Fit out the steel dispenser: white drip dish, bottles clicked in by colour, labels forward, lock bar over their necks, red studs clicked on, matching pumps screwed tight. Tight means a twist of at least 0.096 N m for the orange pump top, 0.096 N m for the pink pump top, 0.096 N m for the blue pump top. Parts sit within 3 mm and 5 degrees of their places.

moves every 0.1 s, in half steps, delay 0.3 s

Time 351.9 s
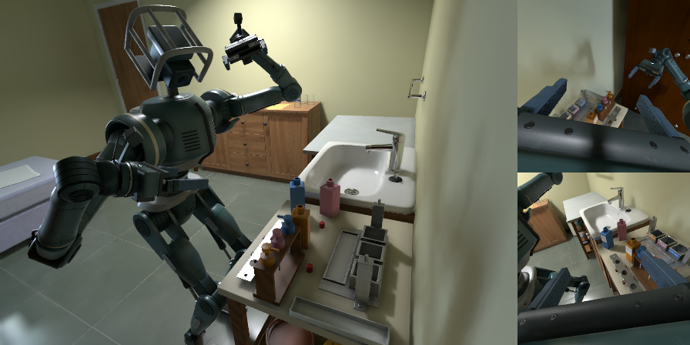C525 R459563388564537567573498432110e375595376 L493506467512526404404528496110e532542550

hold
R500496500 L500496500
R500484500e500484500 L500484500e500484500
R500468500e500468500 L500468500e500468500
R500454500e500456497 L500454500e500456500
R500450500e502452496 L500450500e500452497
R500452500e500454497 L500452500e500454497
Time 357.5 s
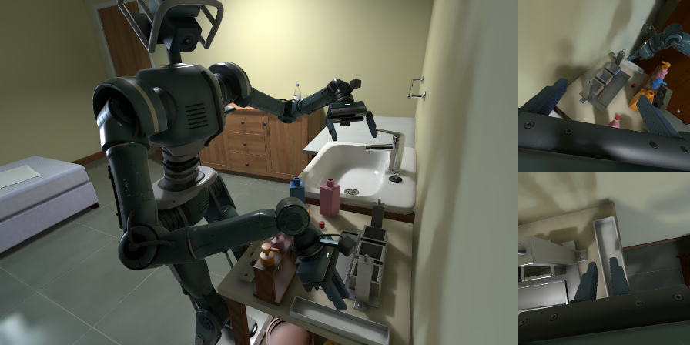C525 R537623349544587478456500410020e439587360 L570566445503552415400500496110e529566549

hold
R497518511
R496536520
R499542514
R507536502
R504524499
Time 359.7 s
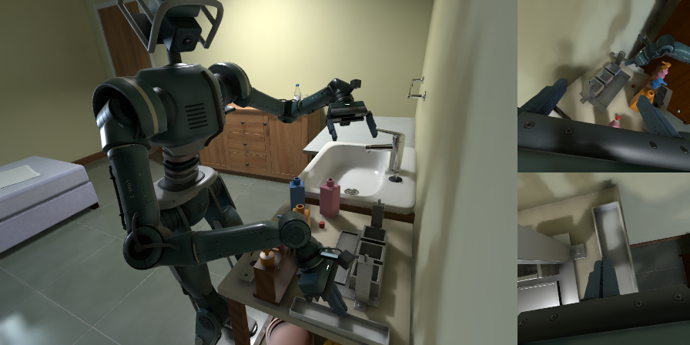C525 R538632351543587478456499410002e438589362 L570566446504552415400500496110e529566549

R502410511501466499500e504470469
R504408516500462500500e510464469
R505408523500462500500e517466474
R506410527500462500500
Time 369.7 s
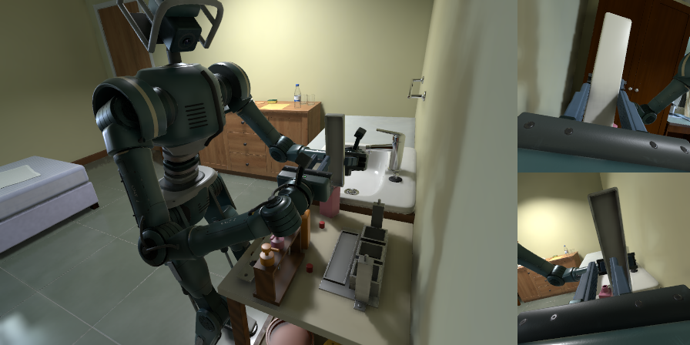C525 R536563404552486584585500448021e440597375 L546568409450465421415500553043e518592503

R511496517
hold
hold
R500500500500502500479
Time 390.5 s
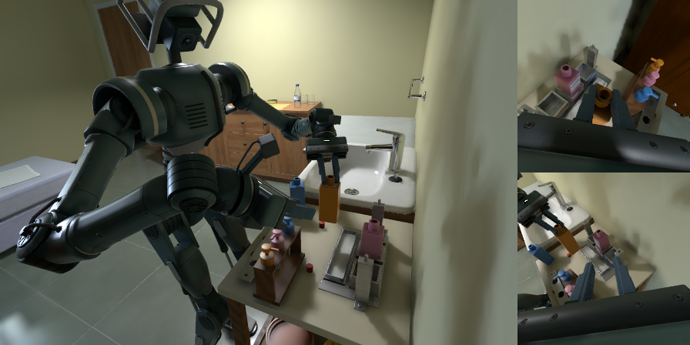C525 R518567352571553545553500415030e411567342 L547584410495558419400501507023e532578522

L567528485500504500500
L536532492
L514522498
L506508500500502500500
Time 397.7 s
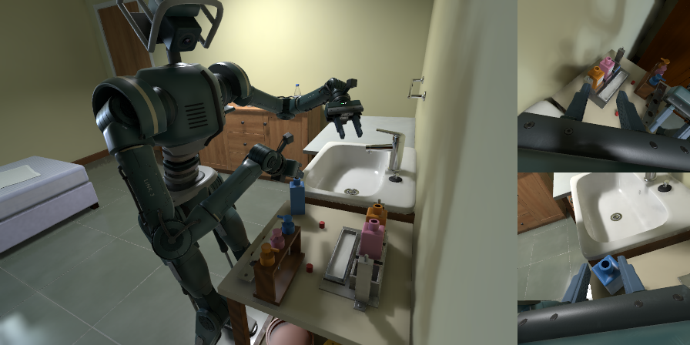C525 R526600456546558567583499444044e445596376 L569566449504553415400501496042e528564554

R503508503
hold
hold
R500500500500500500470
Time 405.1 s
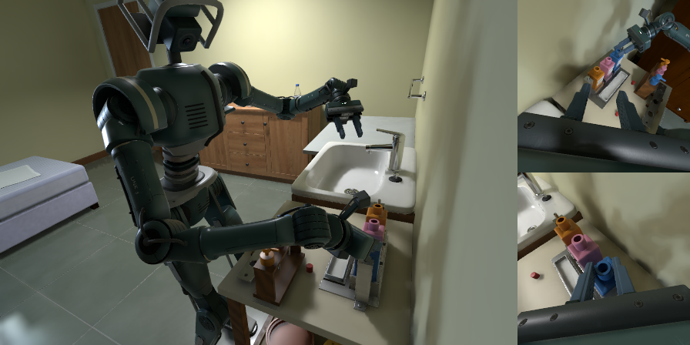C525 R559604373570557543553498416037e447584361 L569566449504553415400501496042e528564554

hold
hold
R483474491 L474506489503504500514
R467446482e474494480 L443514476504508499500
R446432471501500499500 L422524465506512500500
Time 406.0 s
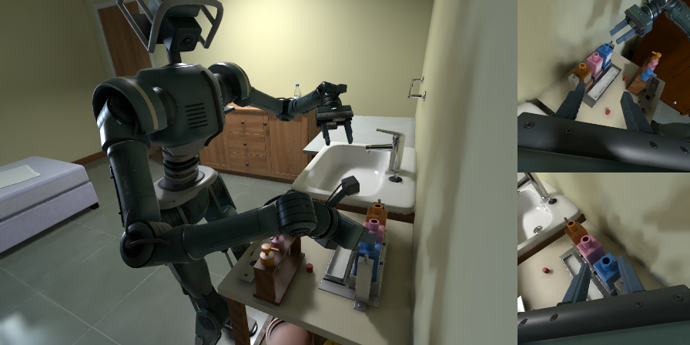C525 R548591367570557543553499415043e438582355 L554571442497556417400501504056e527566552

R424438461 L415548461507516499500
R424440464501500499500 L418548461507516499500
R428442466 L420550462506514500500
R443452473501500499500 L422552463504514499500
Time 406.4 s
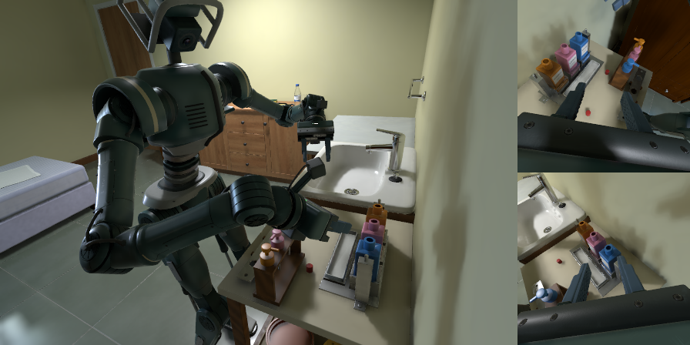C525 R533579360571555544554499416043e428579349 L537580435489560420401501515056e527570548

R460466480 L424554461506516497500
R479484489501498499500e489498500 L425558460507516499500
L428562460507514499500
L432566462506514497500
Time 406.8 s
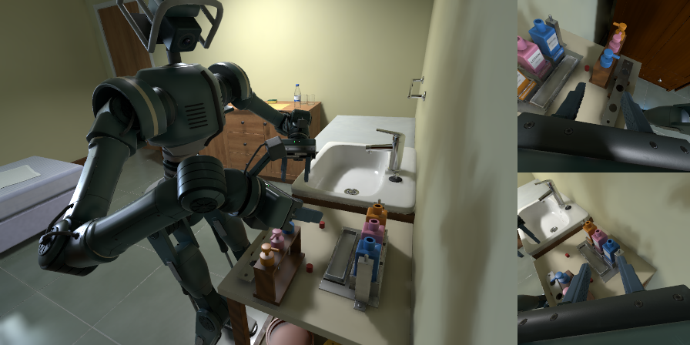C525 R519568354571554544553499415043e415572344 L520591426481563425403501526056e526578540

L441568462506516497500
L454574461504516499500
L469576463504514499500
L486566472503510497500
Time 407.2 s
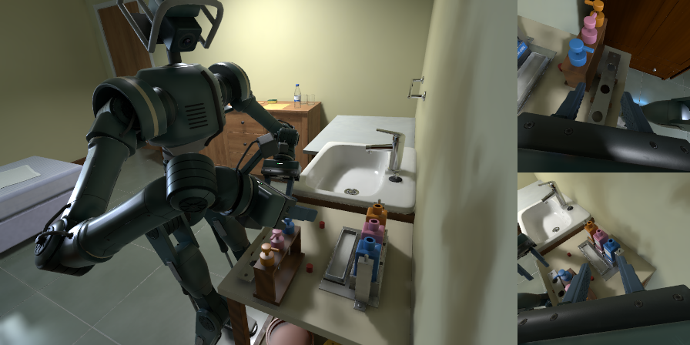C525 R517566353571554545554500416043e414572344 L503607416472567432408501538056e522588526

L498546483
L502524493501502499500
L501508499
hold
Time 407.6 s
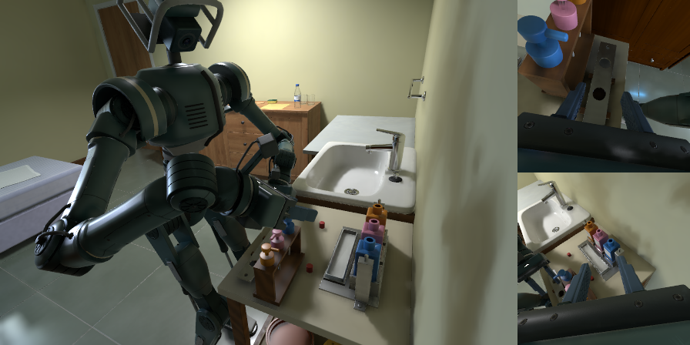C525 R518567353571554545554500416043e414572344 L499621410468569435411501545056e519592520

hold
hold
L498518491
L494538484500500503500
L489542483
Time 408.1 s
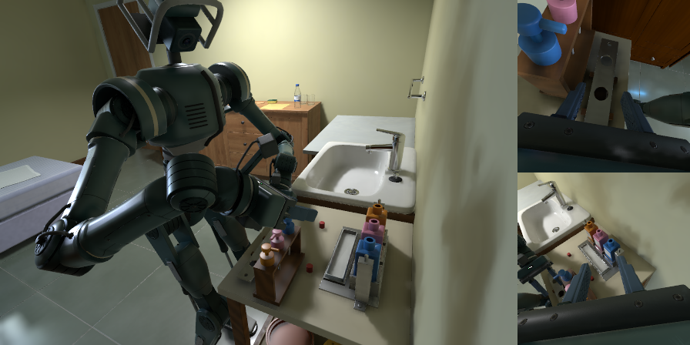C525 R518567353571554545554500416043e414572344 L499622410468570436411501546056e519592519

L492534485500498500500
L496520493
hold
hold
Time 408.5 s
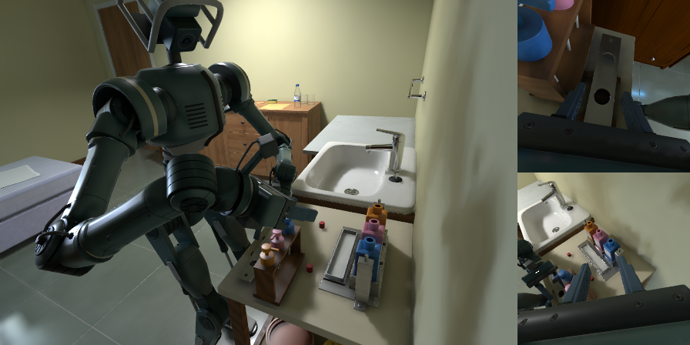C525 R518567353571554545554500416043e414572344 L498629407467569436411500546056e517594517

L500500500
L500500500500500500476
hold
hold
hold
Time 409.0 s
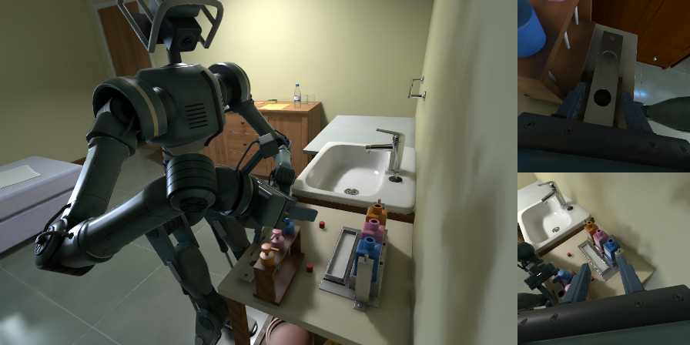C525 R518567353571554545554500416043e414572344 L497631406468570436411501545056e516594516

hold
hold
hold
hold
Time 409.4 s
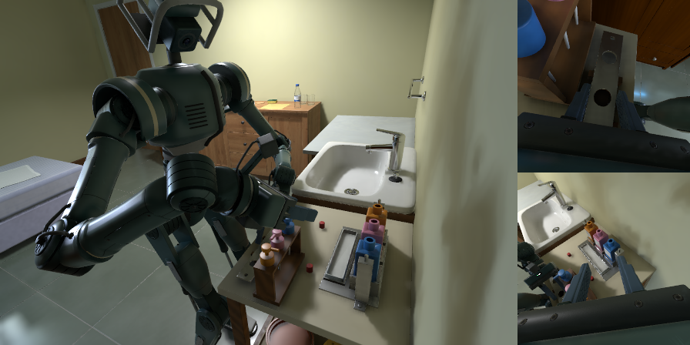C525 R518567353571554545554500416043e414572344 L497631406468570436411501545042e516594516

L493470504
L484438509
R500498500 L477416513
L474406519
L485398516
L505398509
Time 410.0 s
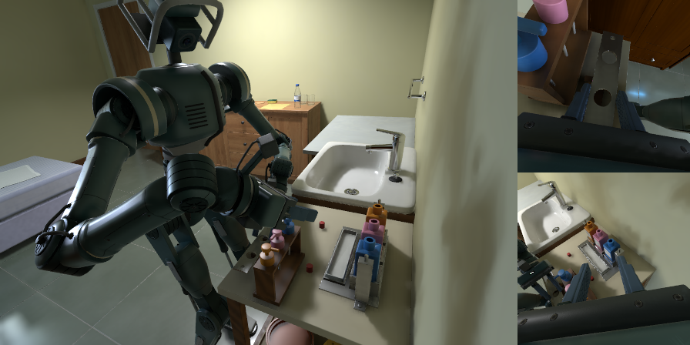C525 R518567353571554545554500416043e414572344 L495622408468570436411501545041e517594517

L533408497e534474475
L556420487
L576440479
L589458476
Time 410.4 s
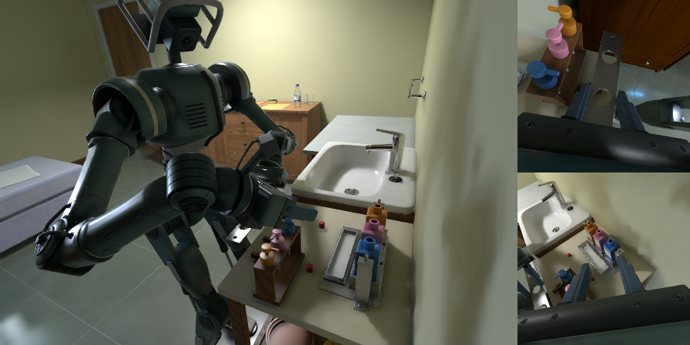C525 R518566353571554545554500416043e414572344 L494601410468570436411501545041e522590516

L596474472
L599484469
L598492467
L598498467499500499500
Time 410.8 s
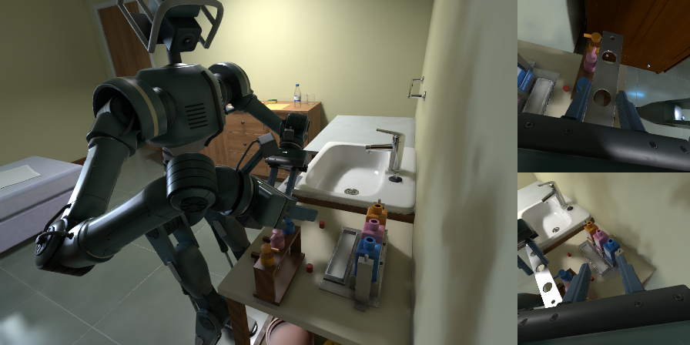C525 R518566353571554545554500416043e414572344 L511589406467570436411500546041e530582510

L598504467
L599508466
L596512466
L596516466
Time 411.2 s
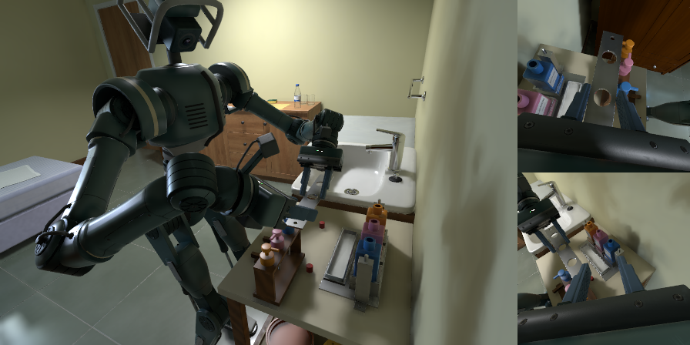C525 R518566353571554545554500416043e414572344 L533588399467569436411501546041e535576504

L595520467
L588524468
L562530479
L533530489
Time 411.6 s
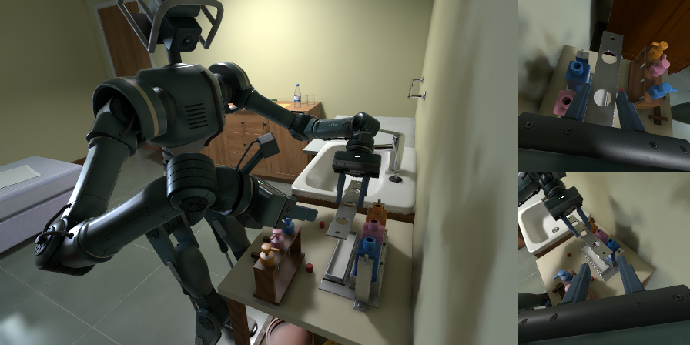C525 R518566353571554545554500416043e414572344 L554591392467569436411500546041e537569493

L514520495
L504506499500500500500
L500500500
hold
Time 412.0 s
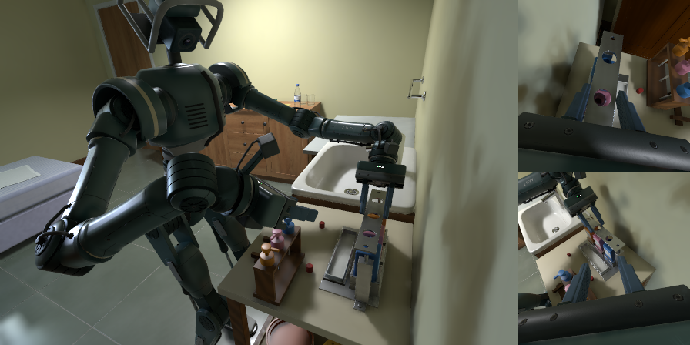C525 R518566353571554545554500416043e414572344 L566598388468569436411501546041e537562482

hold
L500504500
L500510500
L499518501
L499524501
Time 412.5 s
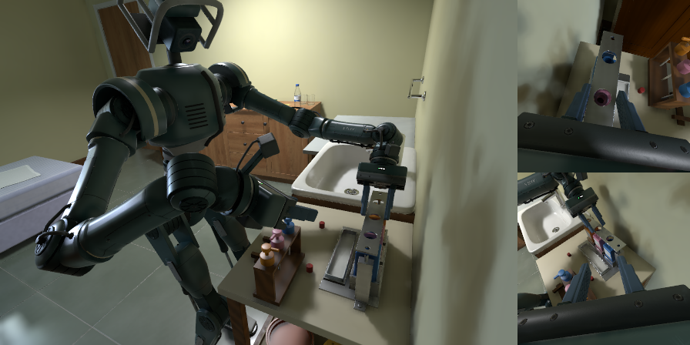C525 R518566353571554545554500416043e414572344 L566598388468569436411501546041e537562481

L500528500
L500524500
L500514500
hold
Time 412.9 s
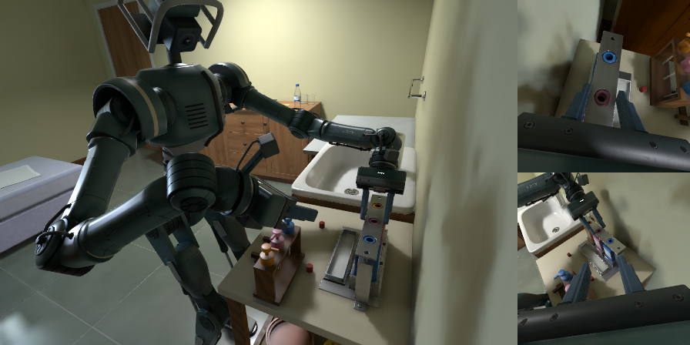C525 R518566353571554545554500416043e414572344 L566602388467569436411501546041e536563481

hold
L500500500500502500513
hold
hold
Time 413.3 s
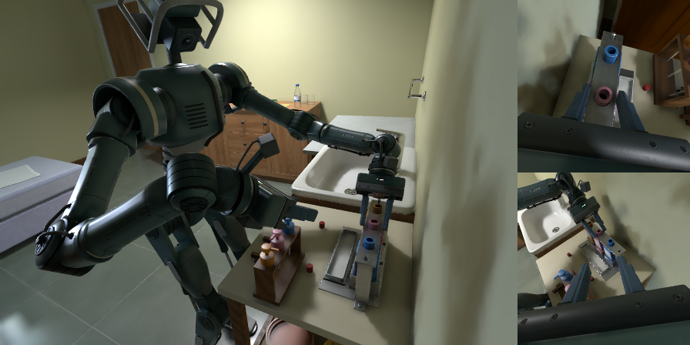C525 R518566353571554545554500416043e414572344 L566605388468569436411501546041e535564480

hold
L500500500
hold
hold
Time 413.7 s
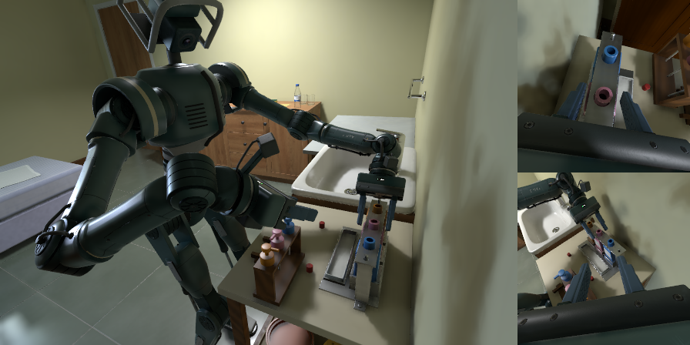C525 R518566353571554545554500416043e414572344 L566605387467569436411501546054e535563479

L505472512
L506446524497500500473
L486440535494502503500e510520553
L454454539493504504500e501540564
L429488529491504505500e490552563
L416526515490504507500
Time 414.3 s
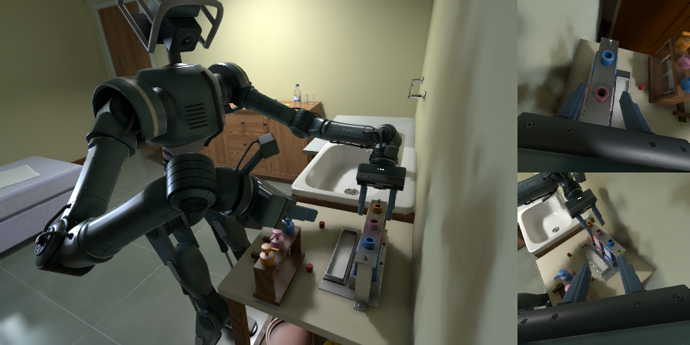C525 R518566353571554545554500416043e414572344 L566598391467568435411501546048e537563483

L412550502490506507500
L417560495491506505500
L425566490491504505500
L433570486490504507500
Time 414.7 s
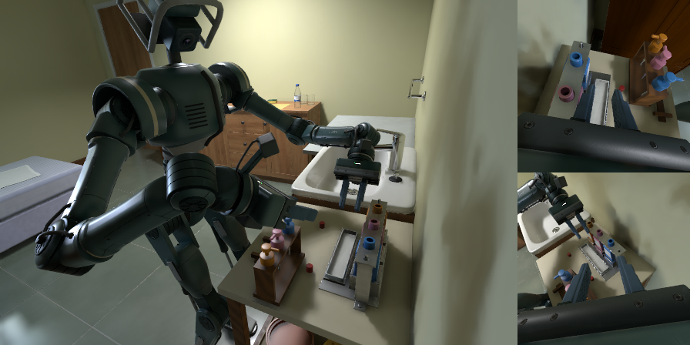C525 R518566353571554545554500416043e414572344 L550598396463563432413501549027e535574496

L440574479490506507500
L449572474491504505500
L467560476494502503500
L481542482497502503500
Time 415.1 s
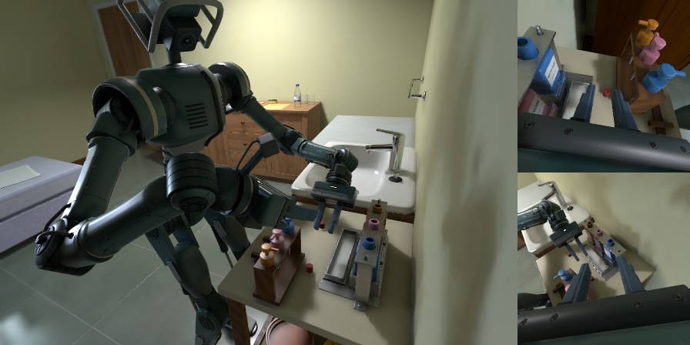C525 R518566353571554545554500416043e414572344 L534613393457556429415501552027e526585500

L493522490
hold
L500500500
hold
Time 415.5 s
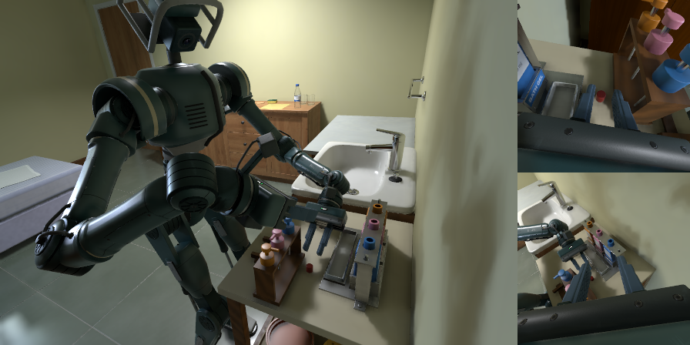C525 R518566353571554545554500416043e414572344 L528624389455552428416501554027e520590496

hold
L495520491
L488538484
L485540481
L489534483
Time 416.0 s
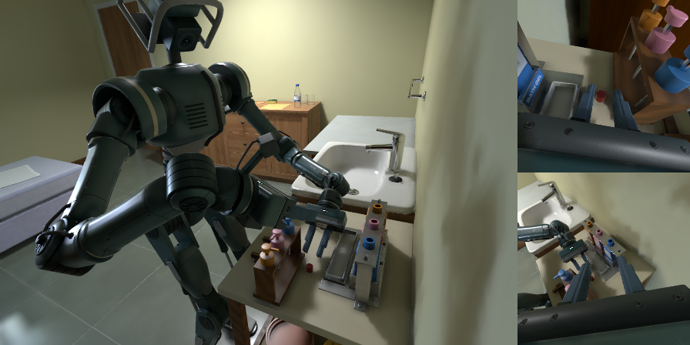C525 R518566353571554545554500416043e414572344 L528625388455552428416501554027e520590495

L495520491
L499506499
hold
hold
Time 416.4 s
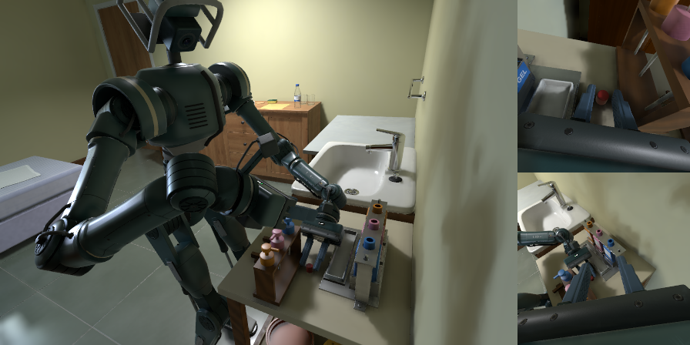C525 R518566353571554545554500416043e414572344 L525633385454552428416501554027e517591490

L500500500500500500482
hold
hold
hold
hold
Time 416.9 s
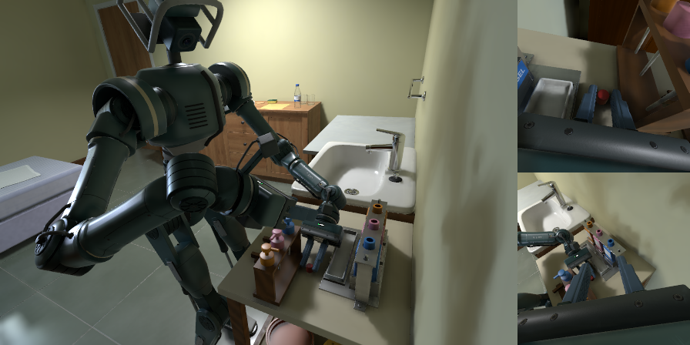C525 R518566353571554545554500416043e414572344 L525633385455552428416501554018e516591490

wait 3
L506470495500492500500
L515438486500484500500
L528420477500476500500e512494513
L538414465500470500500
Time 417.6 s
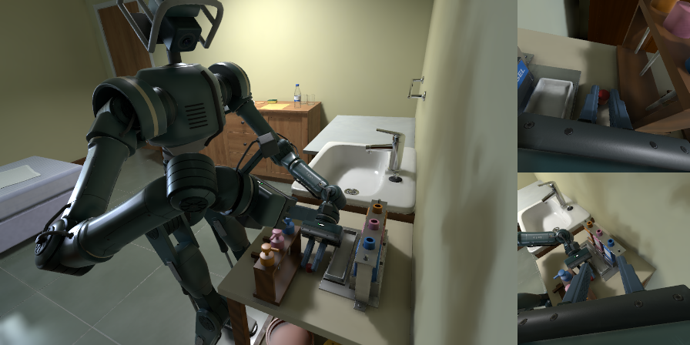C525 R518566353571554545554500416043e414572344 L525633385455552428415501553017e516591490

L547416457500466500500
L552420453500466500500
L555422450499466501500
L558426447500466500500
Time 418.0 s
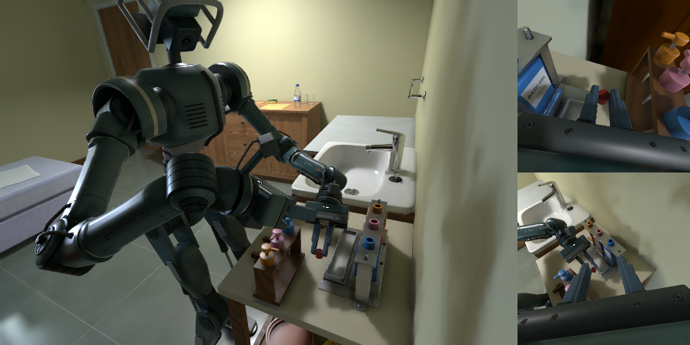C525 R518566353571554545554500416043e414572344 L532615378470552420407501536017e519589492

L562438443500466500500
L560456445500468500500
L543492464500476500500
L522522483499486499500
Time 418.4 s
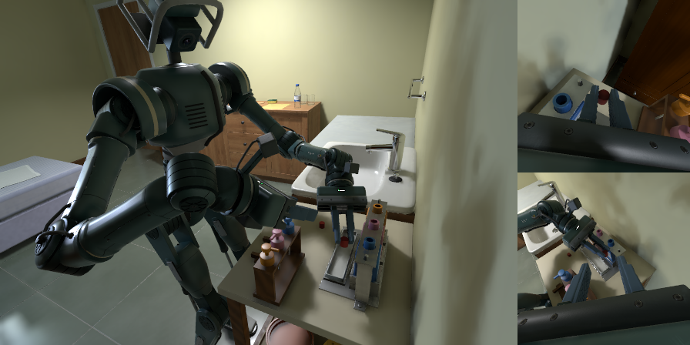C525 R518566353571554545554500416043e414572344 L546597366494552415400501508017e524580482

L509526495
L501512499500498500500
hold
hold
